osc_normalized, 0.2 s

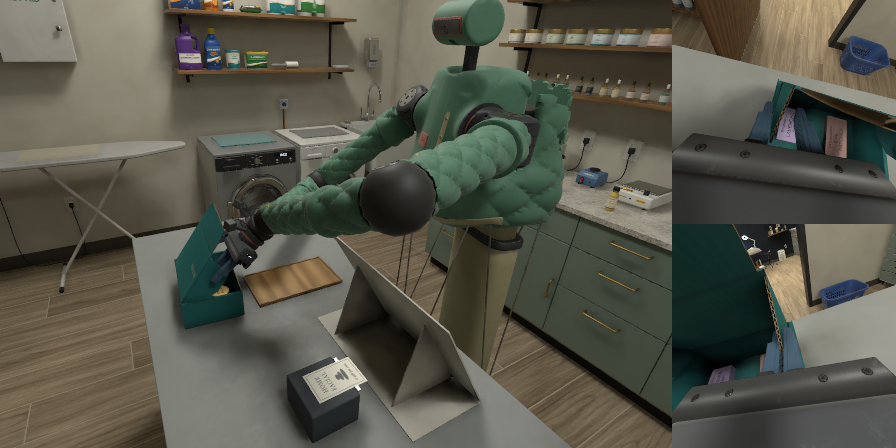R 864 -65 127, 97 9 -24, 8 -100 -4, 2. L 838 148 144, 75 12 -65, 19 -98 4, 29. Base. Camera 782 1048 715, -26 -86 -44, -96 28 3

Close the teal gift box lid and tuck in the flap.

[0.002, -0.001, -0.002, 0.000, 0.000, 0.000, 1.00, -0.132, -0.013, 0.124, 0.023, 0.032, -0.045, 0.43, 0.000, 0.000, 0.000]
